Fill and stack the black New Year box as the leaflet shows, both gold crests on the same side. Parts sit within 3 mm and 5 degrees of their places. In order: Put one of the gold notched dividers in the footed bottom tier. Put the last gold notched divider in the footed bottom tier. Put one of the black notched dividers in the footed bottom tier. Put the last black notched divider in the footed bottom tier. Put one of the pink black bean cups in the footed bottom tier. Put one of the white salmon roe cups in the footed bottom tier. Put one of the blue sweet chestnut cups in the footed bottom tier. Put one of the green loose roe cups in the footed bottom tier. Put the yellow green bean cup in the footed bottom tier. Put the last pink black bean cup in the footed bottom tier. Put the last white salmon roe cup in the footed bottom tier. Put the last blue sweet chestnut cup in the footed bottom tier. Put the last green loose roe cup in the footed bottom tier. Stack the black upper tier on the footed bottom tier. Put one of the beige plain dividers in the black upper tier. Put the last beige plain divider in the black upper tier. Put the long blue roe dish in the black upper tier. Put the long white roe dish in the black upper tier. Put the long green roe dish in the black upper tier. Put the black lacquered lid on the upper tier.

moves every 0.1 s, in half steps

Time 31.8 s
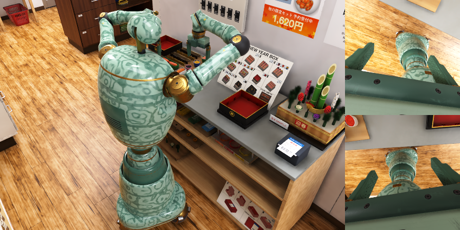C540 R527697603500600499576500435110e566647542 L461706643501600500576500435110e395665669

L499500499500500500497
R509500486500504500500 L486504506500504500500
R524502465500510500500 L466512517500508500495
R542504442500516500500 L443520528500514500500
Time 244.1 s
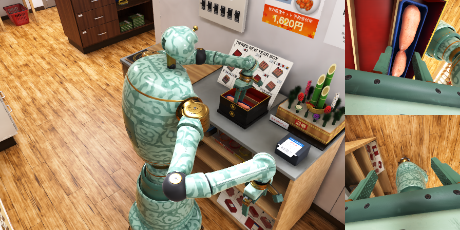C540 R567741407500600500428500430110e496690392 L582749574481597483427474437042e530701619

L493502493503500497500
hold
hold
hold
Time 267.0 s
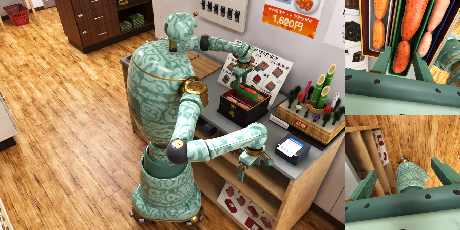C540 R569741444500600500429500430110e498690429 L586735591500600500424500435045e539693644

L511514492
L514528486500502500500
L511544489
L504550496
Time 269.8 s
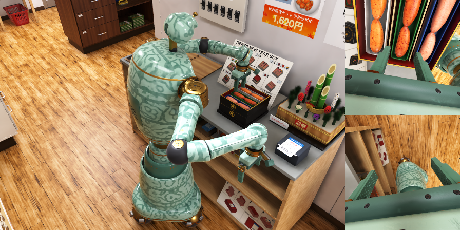C540 R569741443500600500429500430110e498690429 L584738593500600500423500436049e537697647

L430486574e451492587
L423502581e440502590
L423506581501498501503e433504586
L423506581e427504580
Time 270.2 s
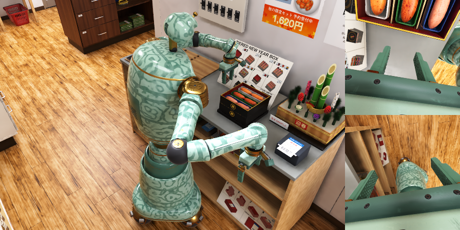C540 R569741444500600500429500430110e498690429 L569737610501600500424501435049e525696666

L423506581e420504573
L421506583e410504568
L420506581e405504563
L420506581e398502556
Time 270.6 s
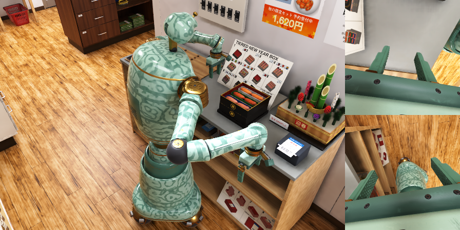C540 R569741444500600500429500430110e498690429 L552738627501600500424501435052e505698681

L424506580500498503500e393498548
L424506580e384500541
L421508583
L421506583
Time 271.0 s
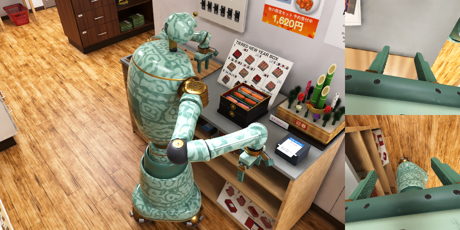C540 R569741444500600500429500430110e498690429 L536739645501600500424501434052e480697690

L423506581
L424506580
L424506580501498501503
L424506580
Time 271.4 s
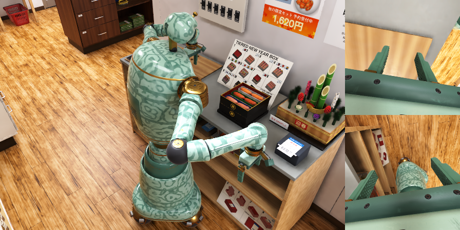C540 R569741444500600500429500430110e498690429 L519741663500600500425500434055e452691691

L424504580
L424504580500500500500
L426504578
L424506580500498500500
